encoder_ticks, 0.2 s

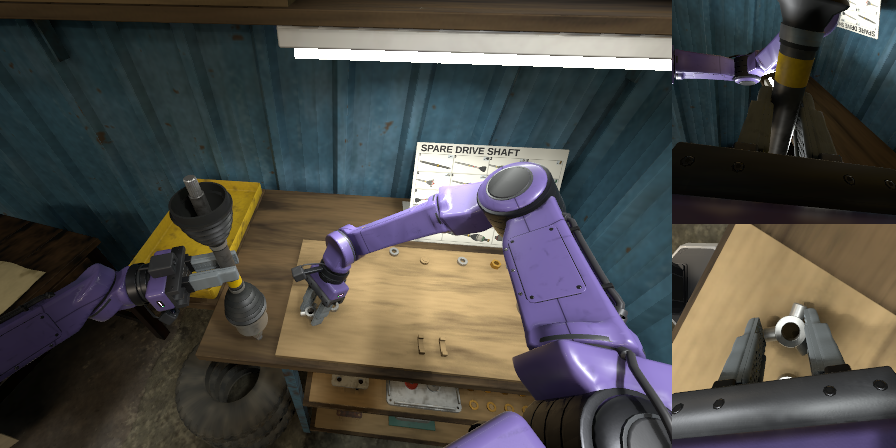R joints 101 36 43 93 125 44 -92, 485 -124 37, -10 46 -88, 98 21 0, 39. L joints 83 47 80 94 23 -61 -93, 491 10 290, -16 -99 1, 99 -16 1, 25. Torso joints 833. Base. Head -23 45. Camera 125 -33 712, 65 -28 -71, -40 -92 0
3195,2455,2542,3103,3472,2549,1006,39,2992,2581,2957,3119,2309,1352,985,25,833,0,0,2048,1782,2560

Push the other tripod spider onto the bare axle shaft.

3278,2473,2530,3158,3469,2599,1021,30,2990,2582,2958,3120,2311,1352,983,15,833,0,0,2048,1783,2560
